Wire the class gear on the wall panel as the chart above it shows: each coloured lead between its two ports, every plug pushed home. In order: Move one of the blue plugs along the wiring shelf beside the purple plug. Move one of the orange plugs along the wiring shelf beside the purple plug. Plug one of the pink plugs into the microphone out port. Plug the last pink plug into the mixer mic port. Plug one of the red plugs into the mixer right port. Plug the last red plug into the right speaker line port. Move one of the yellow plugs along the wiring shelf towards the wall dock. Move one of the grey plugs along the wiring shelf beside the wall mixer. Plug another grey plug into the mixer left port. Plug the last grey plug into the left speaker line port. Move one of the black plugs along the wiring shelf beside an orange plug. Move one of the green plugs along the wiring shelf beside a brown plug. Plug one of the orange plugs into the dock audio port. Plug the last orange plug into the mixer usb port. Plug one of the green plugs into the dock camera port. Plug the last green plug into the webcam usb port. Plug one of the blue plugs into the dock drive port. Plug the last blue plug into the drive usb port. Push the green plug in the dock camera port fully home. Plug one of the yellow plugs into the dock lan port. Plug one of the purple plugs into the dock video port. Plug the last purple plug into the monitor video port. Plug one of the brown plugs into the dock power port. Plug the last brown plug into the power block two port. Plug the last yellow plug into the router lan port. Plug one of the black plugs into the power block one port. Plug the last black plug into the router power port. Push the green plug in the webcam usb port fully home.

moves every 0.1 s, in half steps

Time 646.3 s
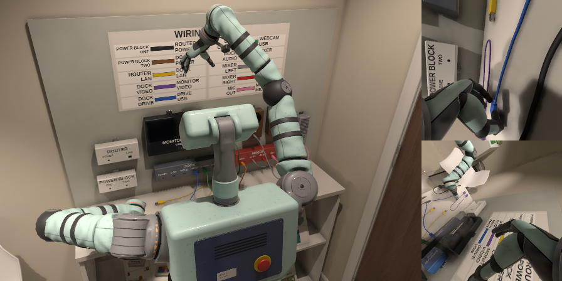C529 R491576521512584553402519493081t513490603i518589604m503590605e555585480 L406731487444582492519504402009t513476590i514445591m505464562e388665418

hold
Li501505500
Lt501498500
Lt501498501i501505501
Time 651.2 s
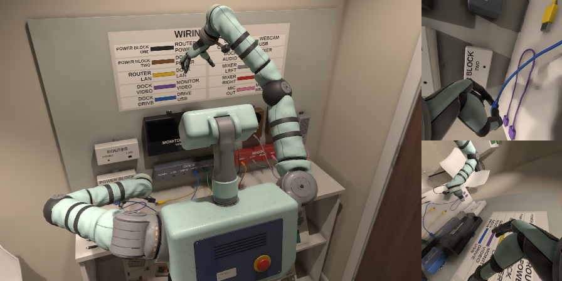C529 R491576521512584553402519493081t513490603i518589604m503590605e555585480 L408709495444582487537510408003t515472591i515452592m505462552e390659427

L512468496t502479487i504519486
L505486497t502480487
Lt501484491i503515490
Lt501489494i502511493
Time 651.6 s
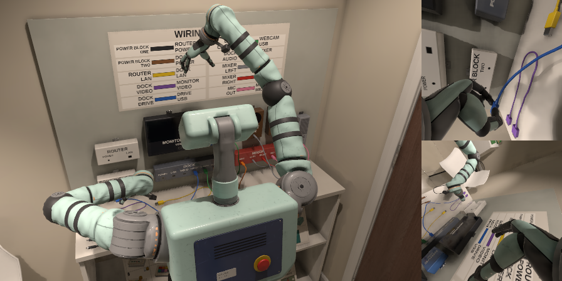C529 R491576521512584553402519493081t513490603i518589604m503590605e555585480 L410706495444582486537510408003t515472591i516452592m505462552e390657427

hold
L502498499
hold
L502498499
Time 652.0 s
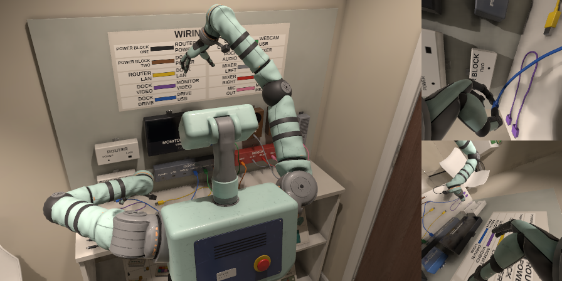C529 R491576521512584553402519493081t513490603i518589604m503590605e555585480 L410706495444582486537510408002t515472591i518452592m505462552e391657427

hold
hold
hold
L519476499498504501500
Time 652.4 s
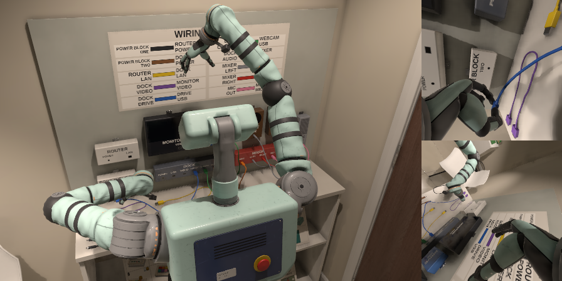C529 R491576521512584553402519493081t513490603i518589604m503590605e555585480 L410705495444582486537509408002t515472591i518452592m505462552e391657427

L536454502497510502500
L548436506496514505500
L558426506495518506500
L561420507493518507500t502488494i500512492
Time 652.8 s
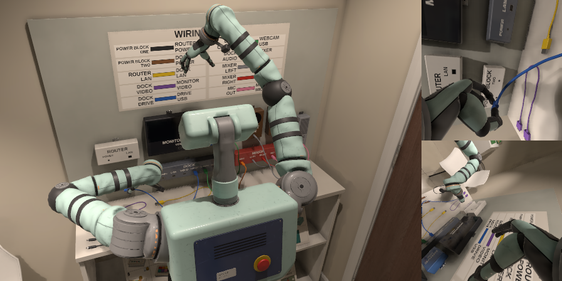C529 R491576521512584553402519493081t513490603i518589604m503590605e555585480 L421691496440579490525507404002t515472591i518452592m505462552e393652433

L561420507492518506500t503486493i501514491m500500501
L562420506492518506500t503483491i501516489
L562420506493518507500t503487494i502512493
L564422509495522506500t502488494i502510494
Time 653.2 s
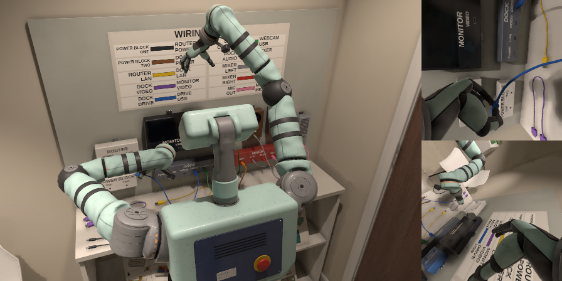C529 R491576521512584553402519493081t513490603i518589604m503590605e555585480 L432676498435576494513503401003t516472591i515452592m505462553e399641441

L568428511496524505500
L572434513496528505500
L576440516498530504500
L580448518501532504500
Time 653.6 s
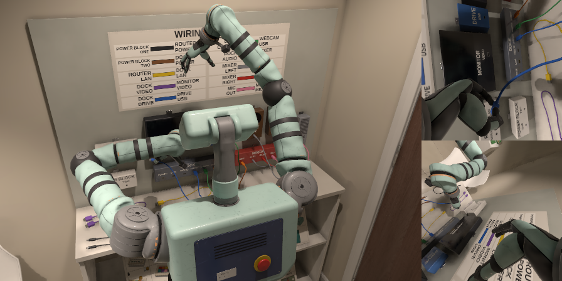C529 R491576521512584553402519493081t513490603i518589604m503590605e555585480 L450660503432573508489501401003t516472591i515452592m505462553e407633448

L578454519501534504500t502486492i503512492e540512533
L578456522502536503500t501484491i503514491
L578458522502536503500t502482489i504516489
L577460520502536503500t502480487i504518487
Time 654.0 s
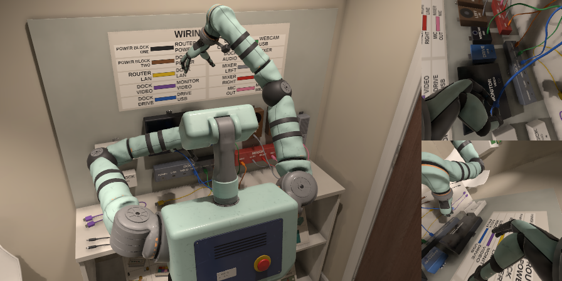C529 R491576521512584553402518493081t513490603i518589604m503590605e554585480 L468651508435571526463500407003t516472591i515452592m505462553e417634455

L575464521501536502500t503478485i505519485
L573474525500536500500t503477485i505520485
L568484528500536500500
L562496533499536498500
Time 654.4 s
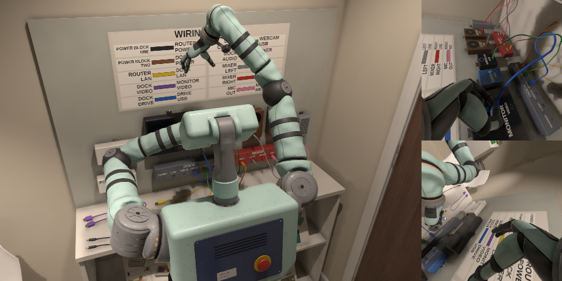C529 R491576521512584553402518493081t513490603i518589604m503590605e554585480 L484647515444571542439499421002t516472592i515452592m505462553e427637460

L558504535498536497500
L557510536497536495500
L555514537495536493500
L554516540495536493500
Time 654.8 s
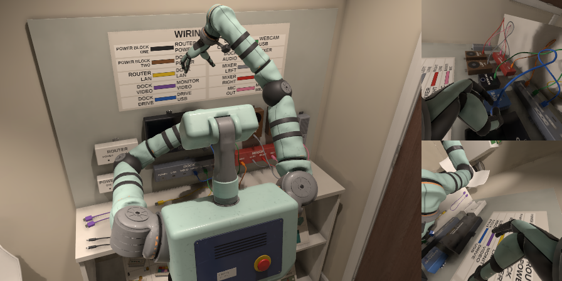C529 R491576521512584553402518493081t513490603i518589604m503590605e554585480 L498650524459575552420498440002t517472592i515452592m505462553e434643463

L551518543495534493500
L543526548495532489500
L533536555494526485500
L513540554495516482500
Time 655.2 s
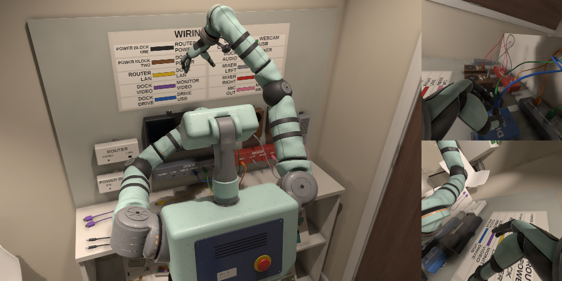C529 R492576521512584553402518493081t513490603i518589604m503590605e554585480 L507656536477580555409503458002t517472592i515452592m505462553e441649464

L497540546495508482500
L491534536497502485500
L491526526499500488500
L494518519499500491500t501478484i505520484
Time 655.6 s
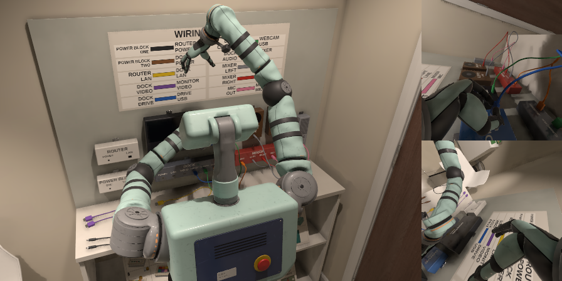C529 R491576521512584553402518493081t513490603i518589604m503590605e555585480 L506664544487584553409511460002t517472592i515452592m505462553e443654464

L496512512498500494500t500481487i504517487m500500499
L498506504t500485491i503514491
Lt499489493i502511493
hold
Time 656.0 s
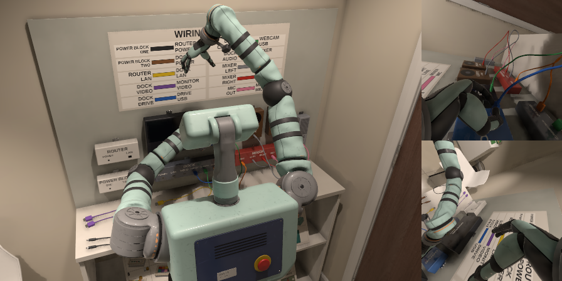C529 R492576521512584553402518493081t513490603i518589604m503590605e555585480 L506665545488584553409512460002t516472592i517452593m505462552e444655464

L499496498
hold
hold
hold
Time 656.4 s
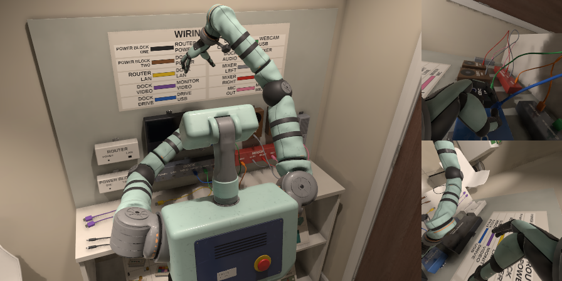C529 R491576521512584553402518493081t513490603i518589604m503590605e555585480 L506665545488584553409512460002t514472591i522453592m505462552e444655464

Lt503488494
L497496495
L497494495
hold
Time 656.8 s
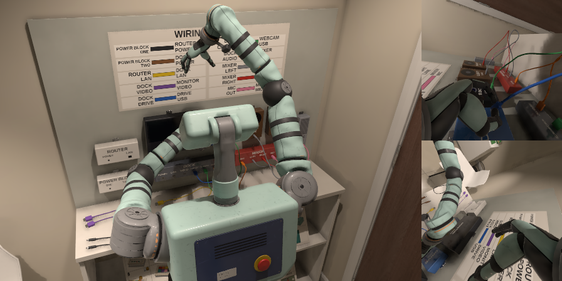C529 R491576521512584553402518493081t513490603i518589604m503590605e555585480 L506665545488584553409512460002t514472591i522453592m505462552e443655464

L499496496
Lt504488493i496511493
hold
hold
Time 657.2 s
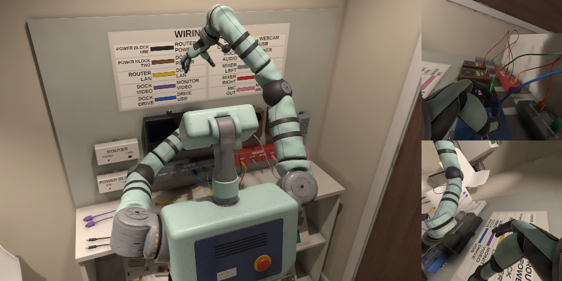C529 R491576521512584553402518493081t513490603i518589604m503590605e555585480 L506665545488584553409512460002t515472591i518453592m505462552e443655464

hold
Lt503488493i500510494
hold
hold
